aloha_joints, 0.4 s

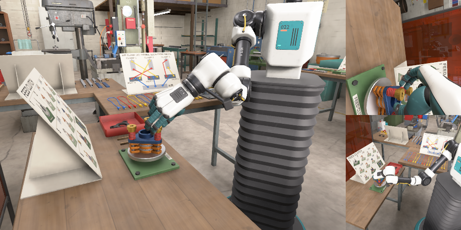R joints 37 -4 73 -45 -78 0, 591 -327 127, -16 -59 -79, 97 -26 0, 38, tips 15 20 124, 23 73 125, 6 73 126, -10 40 66, -21 39 60. Torso joints 396. Base. Camera 1135 -44 373, -87 -38 -33, -40 92 1
[0.651, -0.077, 1.269, -0.780, -1.365, 0.004, 0.40, 0.015, 0.020, 0.124, 0.023, 0.073, 0.125, 0.006, 0.073, 0.126, -0.010, 0.040, 0.066, -0.021, 0.039, 0.060, 0.396, 0.000, 0.000, 0.000]

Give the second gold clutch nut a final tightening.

[0.647, -0.077, 1.267, -0.779, -1.360, 0.007, 0.31, 0.015, 0.025, 0.124, 0.023, 0.069, 0.125, 0.006, 0.068, 0.126, -0.011, 0.040, 0.066, -0.021, 0.039, 0.059, 0.397, 0.000, 0.000, 0.000]
